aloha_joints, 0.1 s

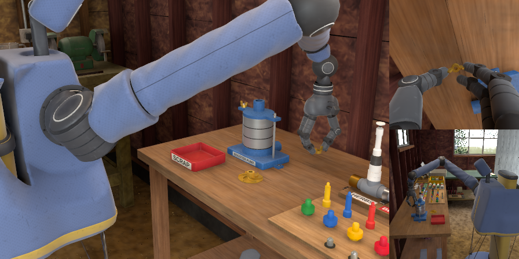R joints 126 34 -131 95 -69 28 -15, 824 -293 69, 0 0 -100, -94 34 0, 23, tips 0 -23 176, 15 28 178, -15 17 176. Torso joints 448. Base. Camera -262 -1198 594, 53 79 -32, 83 -56 -2
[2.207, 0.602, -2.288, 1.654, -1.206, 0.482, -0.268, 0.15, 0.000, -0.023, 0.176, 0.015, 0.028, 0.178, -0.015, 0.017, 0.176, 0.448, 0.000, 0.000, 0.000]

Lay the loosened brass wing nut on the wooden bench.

[2.159, 0.614, -2.280, 1.661, -1.183, 0.431, -0.258, 0.06, 0.000, -0.016, 0.174, 0.015, 0.016, 0.175, -0.015, 0.016, 0.176, 0.448, 0.000, 0.000, 0.000]
